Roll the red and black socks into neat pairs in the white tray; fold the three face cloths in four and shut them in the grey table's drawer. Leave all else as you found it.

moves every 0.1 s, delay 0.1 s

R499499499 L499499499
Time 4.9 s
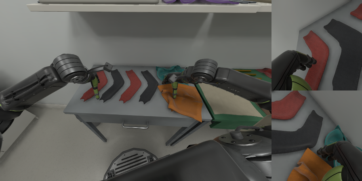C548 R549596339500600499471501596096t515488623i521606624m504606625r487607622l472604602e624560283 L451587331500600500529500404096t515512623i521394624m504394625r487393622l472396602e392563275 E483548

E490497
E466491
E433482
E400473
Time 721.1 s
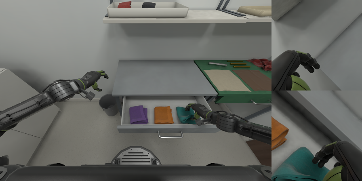C549 R593643318499599512489488599048t515515624i523578625m506579625r490540566l478539560e635554239 L452598347517588543467547418070t515495624i524411625m506410625r490459566l479461560e374574259 E500550

R499499498499500500500t500495500i500505500m500505500
R499498498
R500498499499500500500t500496500i500504500m500504500
R500498499t500497500
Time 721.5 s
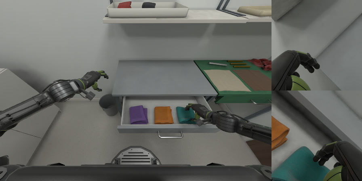C549 R593643317499599511489489599059t515510624i524584625m506584625r490540566l478539560e635554239 L452598347517588543467547418070t515495624i524411625m506410625r490459566l479461560e374574259 E500550

R500499499499500500500t500496500i500504500m500504500
R500499499
R500498499499500500500t500495500i500504500m500505500
R500498498i500503500
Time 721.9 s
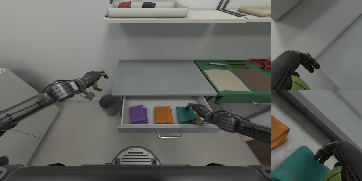C549 R593643317499599510489490599066t515506624i524588625m506588625r490540566l478539560e635553239 L452598347517588543467547418070t515495624i524411625m506410625r490459566l479461560e374574259 E500550

R500498498t500495500i500505500m500504500
R499497498499500500500m500503500
R499496499t500496500i500504500m500504500
R499492499
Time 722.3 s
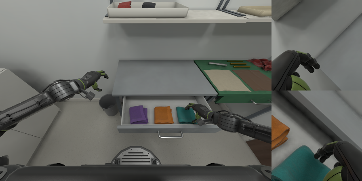C549 R593642316499600509489491599076t515501624i524593625m507592625r490540566l478539560e635552238 L452598347517588543467547418070t515495624i524411625m506410625r490459566l479461560e374574259 E500550

R500489499t500498500i500502500
R500487499
R500487500
R499487501
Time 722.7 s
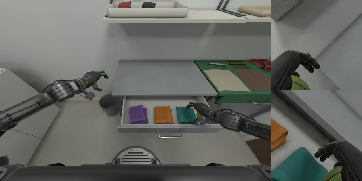C549 R593637316499600509489491599081t515499624i524595625m507595625r490540566l478539560e636550236 L452598347517588543467547418070t515495624i524411625m506410625r490459566l479461560e374574260 E500550

R500487501501500500500
R500488502502500500500e501498493
R499488503502499500500
R499488504503499500500
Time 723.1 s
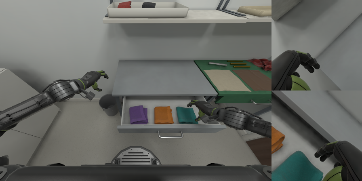C549 R593632317498599511489489599081t515499624i524595625m507595625r490540566l478539560e635548234 L452597347517588543467547418070t515495624i524411625m506410625r490459566l479461560e374574260 E500550

R500488504503499500500
R500488505503499500500
R500488505503499501500
R500489505504500501500
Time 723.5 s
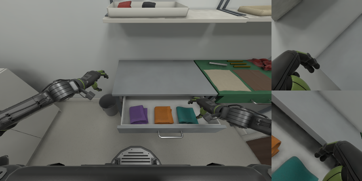C549 R593627319498599515487485598081t515499624i524595625m507595625r490540566l478539560e635546233 L452597347517588544467547418070t515495624i524411625m506410625r490459566l479461560e374574260 E500550

R500489505504500500500
R500489504504499500500
R500488505503499501500t500501500m500499500
R499488505503499501500i500499500
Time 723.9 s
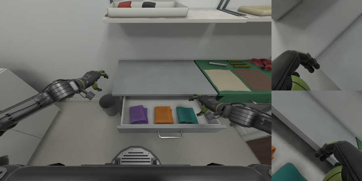C549 R593622321497598521486479597081t515499624i524595625m507595625r490540566l478539560e635545231 L452597347517588543467547418070t515495624i524411625m506410625r490459566l479461560e374574260 E500550

R500490505503499500500
R500493503
R500497501501500500500
hold
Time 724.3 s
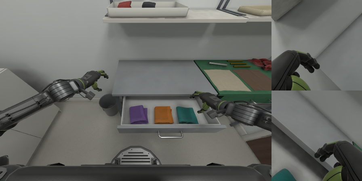C549 R593619323497597524486476596079t515500624i524594625m507594625r490540566l478539560e635544231 L452597347517588543467547418070t515495624i524411625m506410625r490459566l479461560e374574260 E500550

hold
L507502498499499500500t500499500i500501500m500501500e504502507
L515505497498498501500
L519506497497498501500t500494500i500503500m500503499r500500499l500500499
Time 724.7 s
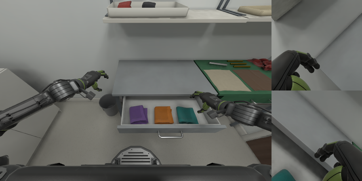C549 R593619323497597524486476596079t515500624i524594625m507594625r490540566l478539560e635544231 L454598346517589543468546417069t515495624i524411625m506411625r490459566l479461560e376575262 E500550

L520506496497498501500t500498500m500503500r500501500l500499500
L519506496497498501500t500495500i500503500
L518506496497498501500t500499500i500501500r500500501
L518507496497497501500t500501500m500501500
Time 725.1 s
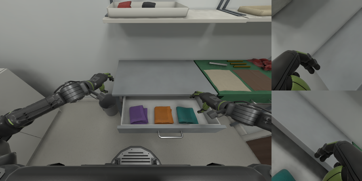C549 R593619323496597524486476596079t515500624i524594625m507594625r490540566l478539560e635544230 L463602344514591539470541414062t515491624i524414625m506414625r490460566l479460560e382582269 E500550

L518507496497497501500t500499500i500501500
L518507496497498501500t501500500m500502500l500501500
L518507495497498501500t500499500m500501500
L518507495498498501500t500495500i500503500m500503500r500500499l500500499
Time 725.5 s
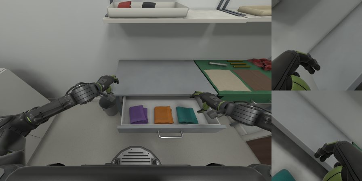C549 R593619323496597524486476596079t515500624i524594625m507594625r490540566l478539560e635545230 L471605342511593535473537411061t515491624i524415625m506415625r490460566l479461560e389588276 E500550

L517507496498498501500t500499500i500501500m500501500l501500500
L517508496497498501500t500495500i500503500m500503500l500500499
L517507496497498501500t499500500i500501500m500501500l501500500
L517507495497498501500t500501500m500501500
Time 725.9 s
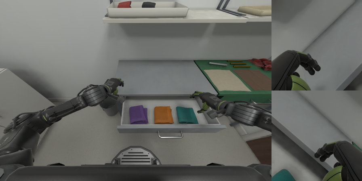C549 R593619323496597524486476596079t515500624i524594625m507594625r490540566l478539560e635545230 L478608340509594532475533409055t515487624i524417625m506417625r490460566l479461559e397593282 E500550

L517508495497498500500t500499500i500501500m500501500e519507511
L517508495497498500500t501500500r500500501e519507511
L517508495497498501500t500499500e520508510
L517508495498498501500t500495500i500503500m500503500r500500499e521508509
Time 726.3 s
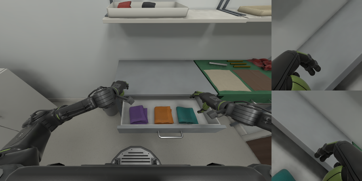C549 R593619323496597524486476596079t515500624i524594625m507594625r490540566l478539560e635544230 L486612338507596528477529407054t515487624i524419625m506418625r490460566l479461559e406597286 E500550

L517507495498498500500t500499500i500501500m500501500r500499500
L516508495497498500500t500495500i500503500m500503500r500500499
L517508495497498501500t500499500i500501500m500501500r500500501
L517508495497498501500t500501500
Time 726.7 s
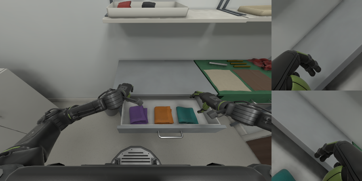C549 R593619323496597524486476596079t515500624i524594625m507594625r490540566l478539560e635544230 L493615336505597524480525405048t515484624i524421625m506421625r490460566l479461559e414600289 E500550

L517508495498498500500t499500500m500501500
L516509495498497500500t500501500i500501500
L516509494497497500500t500499500
L516509494497498501500m500501500
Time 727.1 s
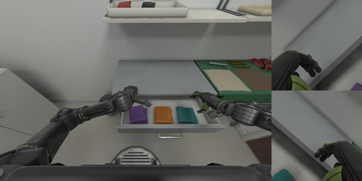C549 R593619323496597524486476596079t515500624i524594625m507594625r490540566l478539560e635544230 L501619334503598521483521404048t515484624i524421625m506422625r490460566l479461559e423604291 E500550

L516508495498498501500
L516509495498498500500t500495499i500503500m500503499r500500499
L515511495497499500500t500499500i499500500m500501500e516503501
L513513496498499500500t500495500i500502500m500503500e513502500
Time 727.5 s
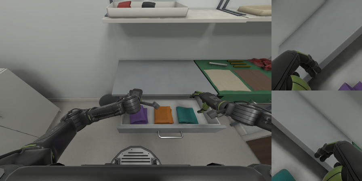C549 R593619323496597524486476596079t515500624i524594625m507594625r490540566l478539560e635545230 L509625331502599516486516402043t515481624i524423625m506424625r490460566l479461559e431606291 E500550

L510514498498499500500t500501500i500500501m500499500
L507516498t500496500i500503500m500502500
L506516498499500500500t500502500i500501500m501500500
L503510499m500501500
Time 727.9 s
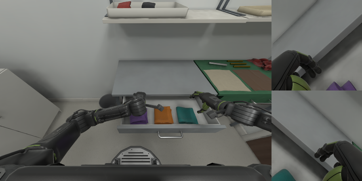C549 R593619323496597524486476596079t515500624i524594625m507594625r490540566l478539560e635545231 L512631330501599514487514402040t515480624i523425626m506425625r490460566l479461559e434608290 E500550

L500503500
Lt500501500
hold
hold
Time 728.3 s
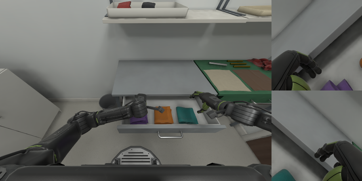C549 R593619323496597524486476596079t515500624i524594625m507594625r490540566l478539560e635545231 L513633330501599514487514402042t515482624i524425626m506425625r490460566l479461559e434608289 E500550

hold
L498499500
hold
L498499500
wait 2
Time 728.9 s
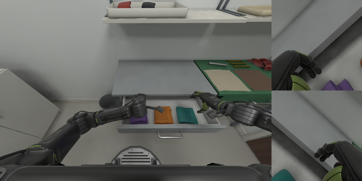C549 R593619323496597524486476596079t515500624i524594625m507594625r490540566l478539560e635545231 L512633331501599514487514402042t515482624i524425626m506425625r490460566l479461559e434608289 E500550

hold
L499498499497506501500
L500497498495512503500
L500496499495515504500
L500497499495515504500
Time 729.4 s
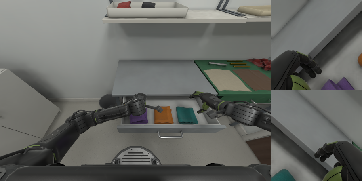C549 R593619323496597524486476596079t515500624i524594625m507594625r490540566l478539560e635545231 L513632330500600509475509404042t515482624i524425626m506425625r490460566l479461559e432606291 E500550

L499497499495514505500
L500497499496514505500
L501497499496514505500
L500498499496514506500e498487511
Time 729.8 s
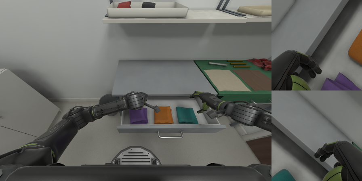C549 R593619323496597524486476596079t515500624i524594625m507594625r490540566l478539560e635545231 L513631329494600503455500411042t515482624i524425626m506425625r490460566l479461559e430602294 E500550

L500499500496514506500
L500499500496514506500
L500498499497514506500
L500498499498514506500
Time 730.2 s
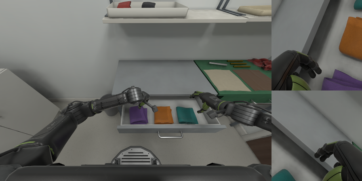C549 R593619323496597524486476596079t515500624i524594625m507594625r490540566l478539560e635545230 L512631329483599500435489424042t515482624i524425626m506425625r490460566l479461559e430597298 E500550

L501499500498514506500
L501500500498514507500
L501500500498514507500
L500500500499514507500
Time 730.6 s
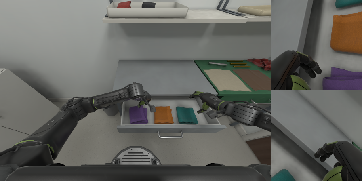C549 R593619323496597524486476596079t515500624i524594625m507594625r490540566l478539560e635545230 L513631329473596502423480440042t515482624i524425626m506425625r490460566l479461559e432593302 E500550

L500500500499514507500
L501500500499514507500
L501500501500514507500
L501500501501514507500
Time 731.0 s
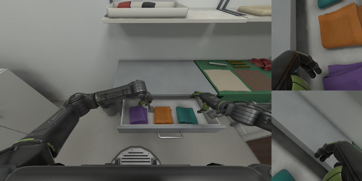C549 R593619323496597524486476596079t515500624i524594625m507594625r490540566l478539560e635545230 L513631330465593506415471456042t515482624i524425626m506425625r490460566l479461559e435589304 E500550

L501500500500514507500
L501500501501514506500
L501501501501514506500
L501501500501514507500
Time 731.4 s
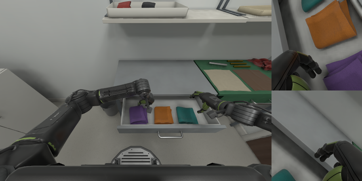C549 R593619323496597524486476596079t515500624i524594625m507594625r490540566l478539560e635545230 L513632331458589516411463474042t515482624i524425626m506425625r490460566l479461559e438586306 E500550

L501501500502514507500
L501501501503514506500
L501501501503514506500
L500501501502513506500
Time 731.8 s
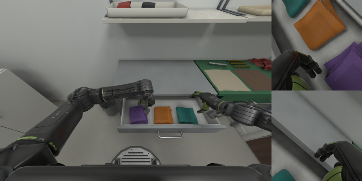C549 R593619323496597524486476596079t515500624i524594625m507594625r490540566l478539560e635545230 L514632332454584528412454492042t515482624i524425626m506425625r490460566l479461559e441584308 E500550

L500500500501508504500
hold
hold
hold
